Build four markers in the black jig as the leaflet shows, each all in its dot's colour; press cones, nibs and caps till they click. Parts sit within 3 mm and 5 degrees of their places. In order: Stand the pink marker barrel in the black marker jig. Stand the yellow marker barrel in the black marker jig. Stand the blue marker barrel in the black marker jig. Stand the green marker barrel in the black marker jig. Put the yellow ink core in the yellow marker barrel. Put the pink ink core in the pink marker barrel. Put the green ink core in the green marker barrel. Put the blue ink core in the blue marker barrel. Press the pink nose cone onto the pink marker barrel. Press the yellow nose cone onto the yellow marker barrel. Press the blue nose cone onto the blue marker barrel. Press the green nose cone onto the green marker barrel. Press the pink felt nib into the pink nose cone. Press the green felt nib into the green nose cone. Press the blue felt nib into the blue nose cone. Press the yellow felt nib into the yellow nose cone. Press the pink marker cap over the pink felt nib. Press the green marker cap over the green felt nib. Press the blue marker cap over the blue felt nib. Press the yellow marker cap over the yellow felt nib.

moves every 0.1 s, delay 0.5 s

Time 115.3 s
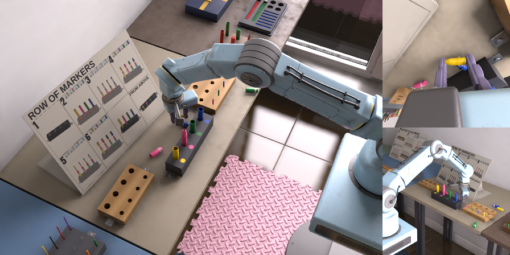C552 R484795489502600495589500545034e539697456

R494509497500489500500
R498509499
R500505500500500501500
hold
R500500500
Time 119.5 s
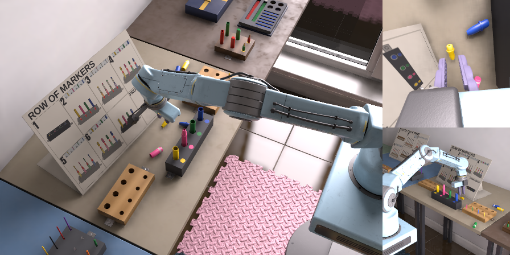C552 R474790489512598517579501438022e531710438

R501512499
R502508499
R503503499
hold
R500500499
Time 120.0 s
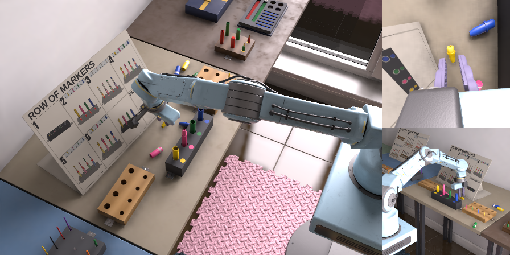C552 R474794489512598518580501441022e531713438

R500501500500500500478
R500500500
hold
hold
hold
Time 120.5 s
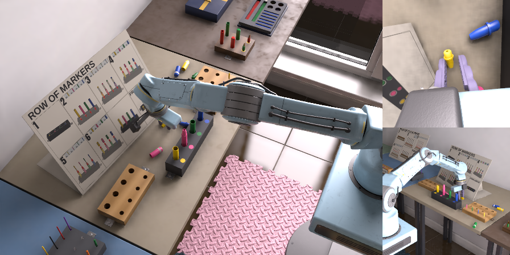C552 R475798488512598518580501441022e530714438

hold
hold
hold
R500492499498500500500
R501483497494501500500
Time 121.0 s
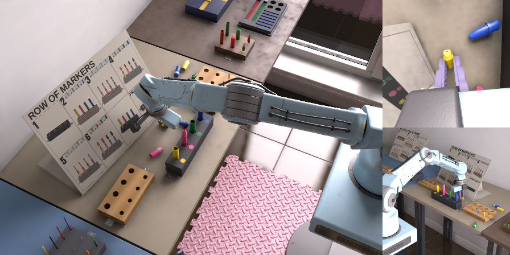C552 R475798488512598518580501441012e530714438

R503475492486502501500
R505473485478502502500
R505471481471502504500
R505471478467503507500e515477531
R504473478467504511500
R504474477468504514500
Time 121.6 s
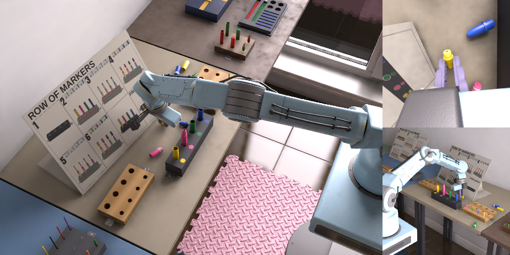C552 R475794488512598514580499440012e531711439

R504475478469506517500
R503476479471508520500
R503477480474509522500
R504477479476512524500
R505480479480515524500
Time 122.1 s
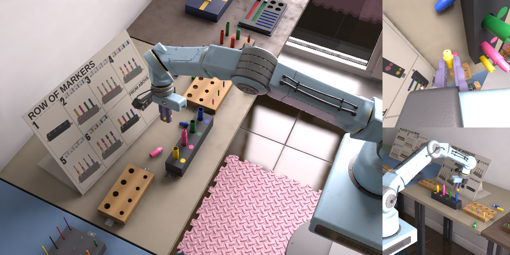C552 R478780478501593464579477443012e538698453

R505482479483517525500
R505486478486520524500
R507490477490522522500
R508497476495524519500
R509502478498524516500
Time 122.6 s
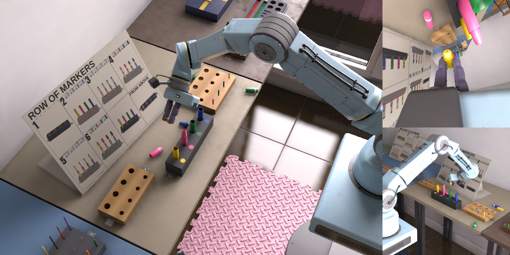C552 R480767466463558427579478443012e549685467

R508509484501521511500
R505514491502516507500
R502514495502510504500
R501512498
R501507499
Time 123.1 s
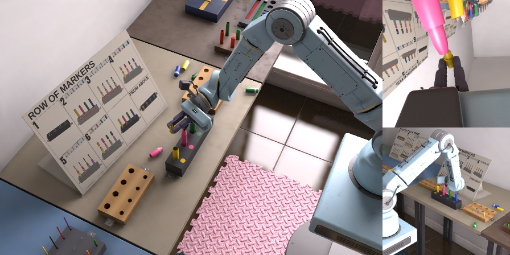C552 R483760454421517441559494419012e558678474

R500503500
hold
hold
hold
R499503500
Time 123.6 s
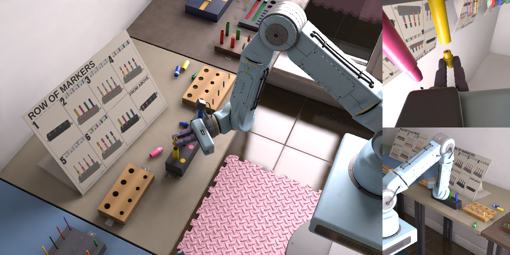C552 R486766449407507463537501407012e554684474

R499506500500500499500
R499508499
R500508499
R500508500
R500506501
R500506500
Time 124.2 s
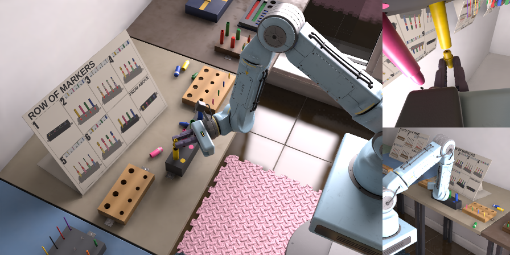C552 R485768449407507463537501407012e553685475

R500506500
R500507500
R500508500500500499500
R500508500
hold
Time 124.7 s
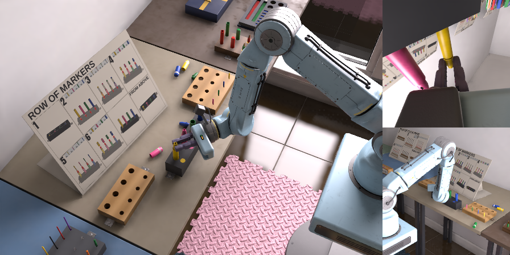C552 R485772448407508463537501407012e552689475

R501505500
R501502500
R500501500
hold
hold
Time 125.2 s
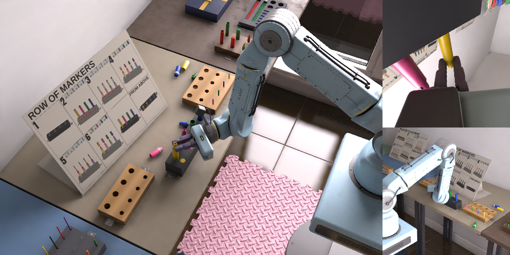C552 R485772448407505463537500407012e551690476

R501501500500500499510
R501501500500500499507
hold
hold
hold
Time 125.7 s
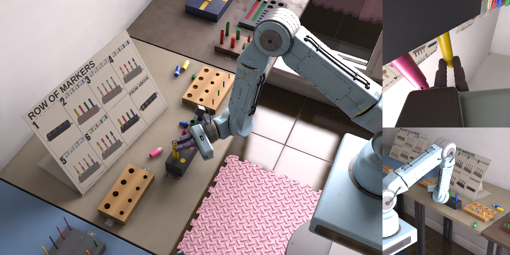C552 R485772448407507463537501407012e552690476

hold
R506496504
R512492507499499500500
R514487508495494498500
R512484507490488494503
R509483509487483490500
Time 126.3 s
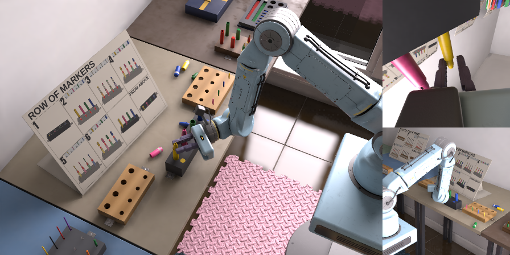C552 R485772448407508463537500407019e552689476

R508484512486481486500e512485502
R506487514487480482500e507487497
R503490514489481479500
R502494516492482477500
R501497518495483473500
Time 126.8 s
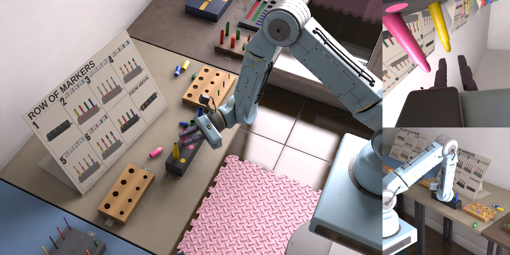C552 R491766452413509452547489413022e557684479

R500501519499485469500
R500505520504488465500
R501509521509491464500
R500513521515496465500
R500517521520501466500
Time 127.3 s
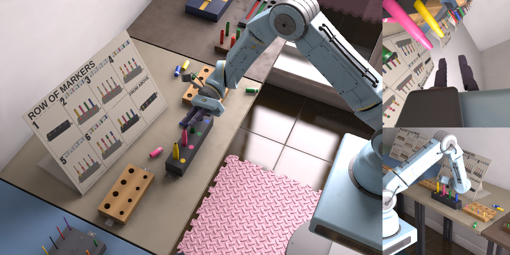C552 R494760460442524422562451438022e561678479

R500519521524506469500
R500521521527510473500
R498522521529513479500
R498523521531516484500
R498526522531518489500
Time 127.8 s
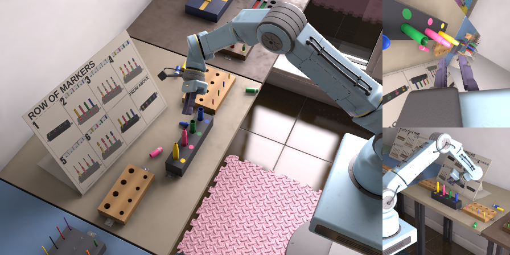C552 R494765472482562424531430436022e553682470

R498527521530519494500
R498525517525516499500
R499521511519512502500
R500518506511507502500
R501514501
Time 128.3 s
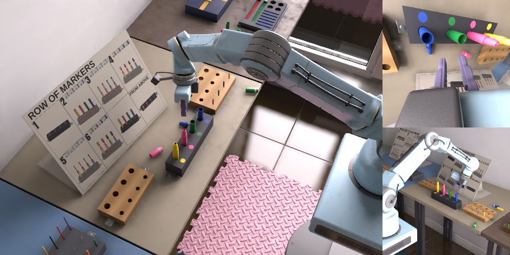C552 R493776484502594467487468406022e542687452

R501508500501501500500
hold
hold
R500501500
hold
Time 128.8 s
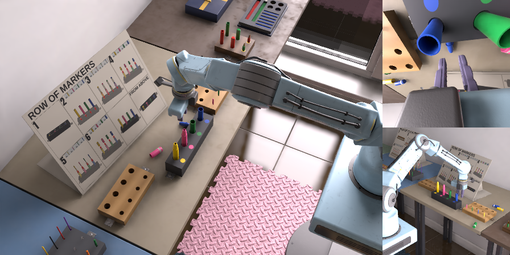C552 R492787490500600500465500406022e536694435

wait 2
R500501500
R500503500500499500500
R501505500500498500500
R501506500500498499500
R500506500
R499506500
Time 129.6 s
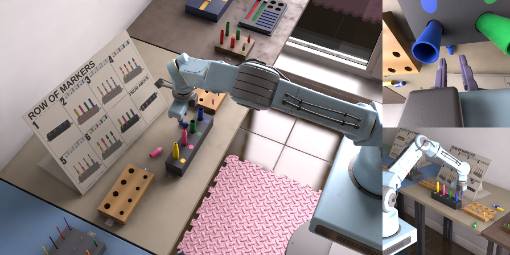C552 R492789490500600501465501406022e535695435

R500506500
R500506500
R500505500
R500505500
R500506500
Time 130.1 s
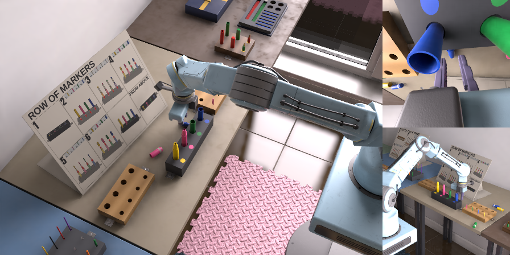C552 R492792490501600501467501406022e535697435

R500506499
R500506499
R500505499
R500505500
R499504499
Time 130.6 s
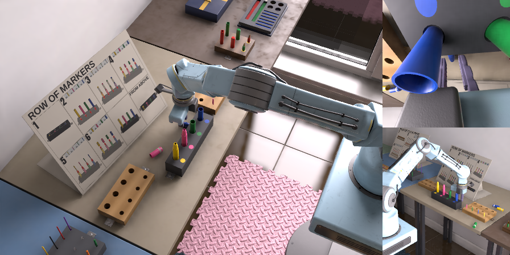C552 R492795490501600501467501406022e534699436

R499503498
R499502498
hold
hold
R500500500500500500478
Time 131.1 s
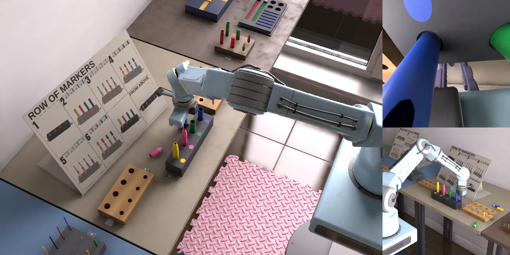C552 R492798490501600501467501406022e533701436

hold
hold
hold
hold
hold
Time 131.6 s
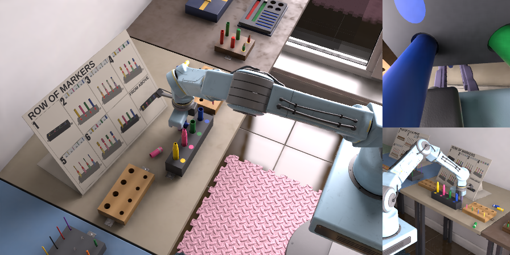C552 R492798489500600501467501406022e533701436

hold
hold
R498491501
R496482502498499500500
R496477500488494502500
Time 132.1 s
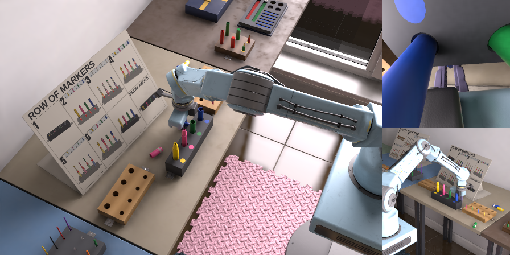C552 R492798489500600501467501406012e533701436

R499479497479488504500
R501478496473484509500
R501478494470483514500
R502479495471484520500
R503480496473487525500
R505481495477489530500
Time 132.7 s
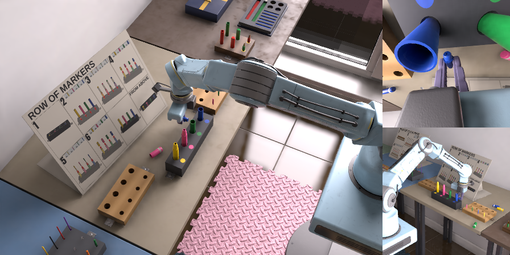C552 R491791489499599489473490404012e535698439

R505482497480492533500e528495543
R505482497485496535500
R506483497488499538500
R507483498492503539500
R508484500496506538500
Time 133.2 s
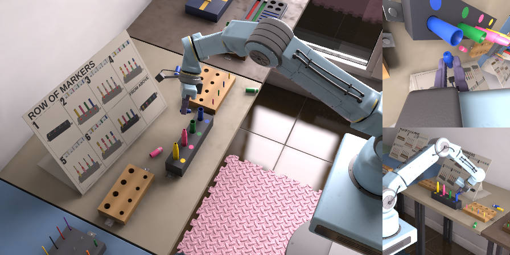C552 R492780487478578441513443419012e546691467

R510484500500509538500
R511484500502512536500
R513486501504515533500
R514488501506516530500
R512495501506515523500
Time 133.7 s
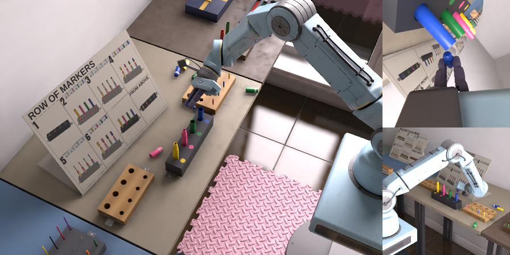C552 R495771485441535427554451432012e562688489

R509503501505512516500
R505508501503507509500
R502509500
R500506500501500501500
hold
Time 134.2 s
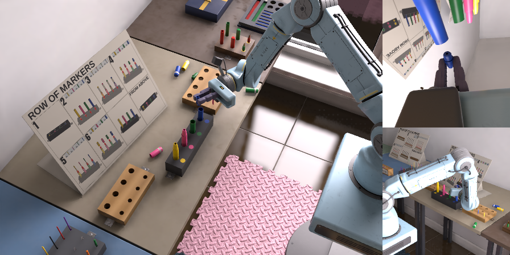C552 R502763486416495447554492416012e580692505

hold
hold
hold
R500503500
R500507500500500499500
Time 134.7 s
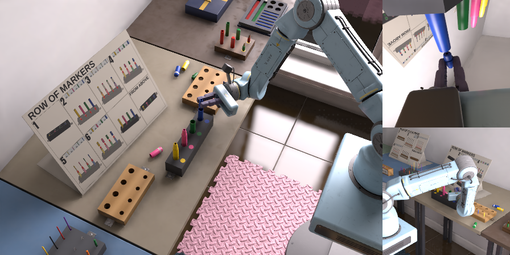C552 R504766486412486454546501411012e584700511

R500509500
R499508500
R500507500
R500507500
R500506500
R500506500
R501507500
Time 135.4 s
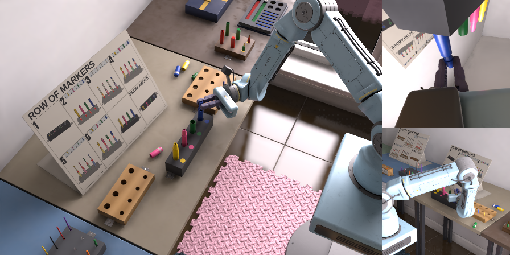C552 R504769486412487454547501412012e583702512

R501508500
R500508500
hold
R501505500
R501502500
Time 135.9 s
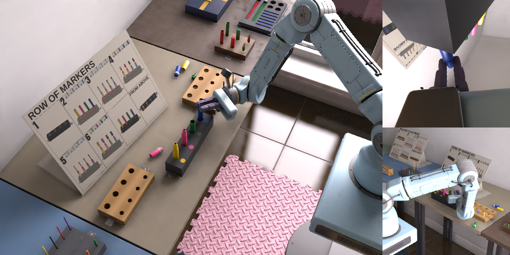C552 R504772486412486454546501411012e583705512

R501501500
hold
hold
R500501500500500499510
R500501500500500500507
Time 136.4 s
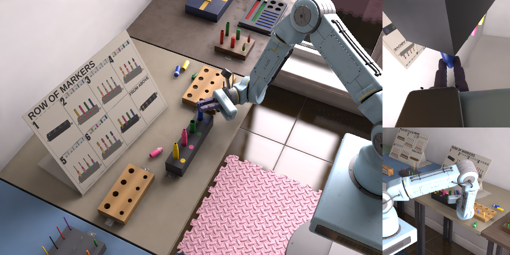C552 R503772486412486454546501411012e583705512

hold
hold
hold
hold
R507497505
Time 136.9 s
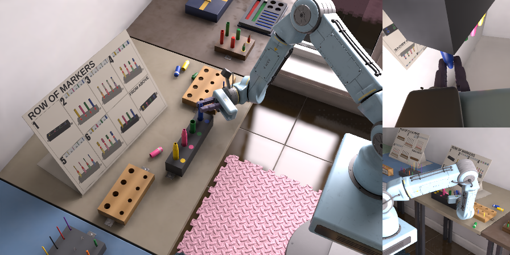C552 R503772486412487454546500411018e583705512

R513493510501499500500
R515488511505496501500
R511485509510492502524
R507482514517487503500
R503482520523482504500
R498486524528478505500
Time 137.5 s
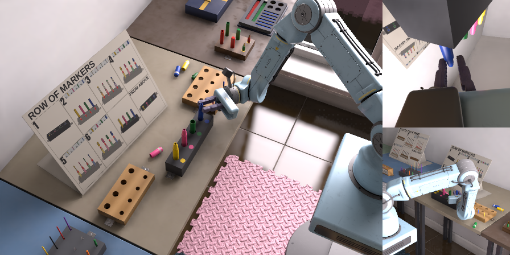C552 R505771487412487454547501412019e584704513

R494492525529477504500
R492496526530477503500
R492500524531477503500
R492505524531477502500
R491509525531477501500
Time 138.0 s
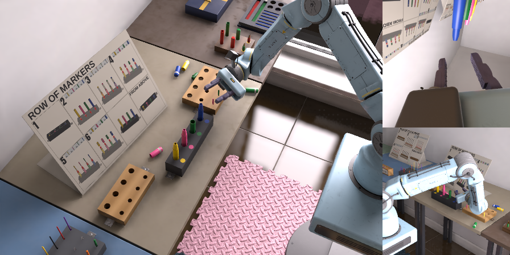C552 R510762496426499433564528429043e588695512

R492513525531477501500
R493515525531477500500
R493518525532477499500
R492521525533478499500
R492523526532479499500
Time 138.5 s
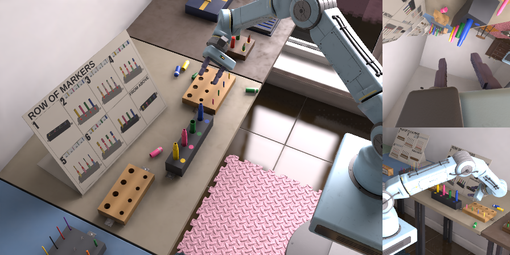C552 R506762510459541419581557488043e580696508

R492524527532479498500
R492526526530480497500
R492528525529482497500
R494527519523486497500
R496524512516490498500
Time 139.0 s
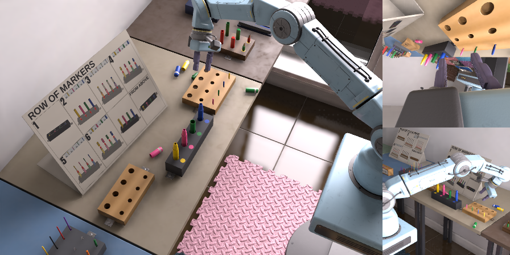C552 R502771524490584447573543554043e567703501

R498519505509495499500
R500514501
R500508499
hold
hold
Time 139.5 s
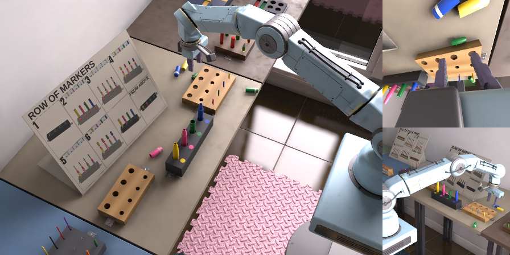C552 R498784537504600492551504586043e557707492

R500500500
hold
hold
R500505501500501500500
R500510502
R500515501499501500500
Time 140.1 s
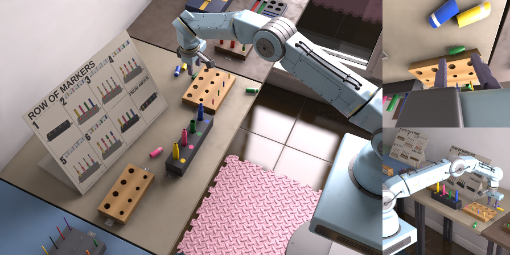C552 R498789538505600497549500587043e555709491

R500516500
R500515501
R501512501
R501507502
R501503502
hold
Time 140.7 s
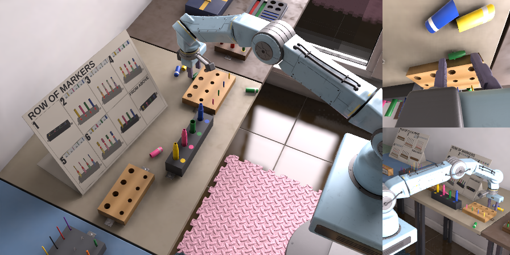C552 R498793538505600496550501587043e555712492

hold
R500500500500500500460
R500500500500500500460
R500500500500500500460
hold
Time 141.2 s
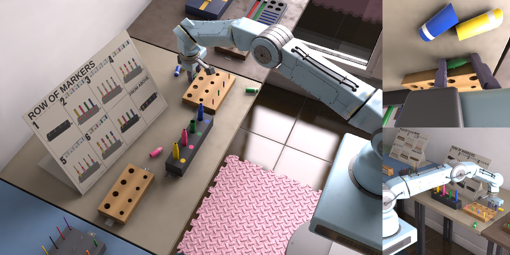C552 R498798539505600496550501587043e554717493

hold
hold
hold
hold
R500491499500501500500
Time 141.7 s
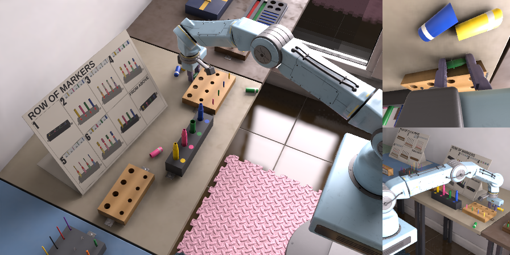C552 R499798539505600496550501587034e554717493

R500482498501502500500
R497477492501503500500
R495479485500505499500
R491483475500507499500
R488489467500510500500
R485496458500513500500
R484501452499515500500
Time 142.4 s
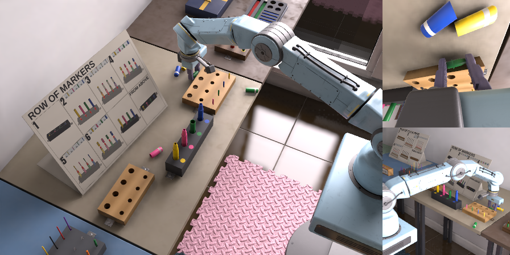C552 R499794539505600497551500586034e555713492

R483505450500516500500
R482507449500516500500
R483510452500514500500
R485513456500512500500
R489515468500509500500
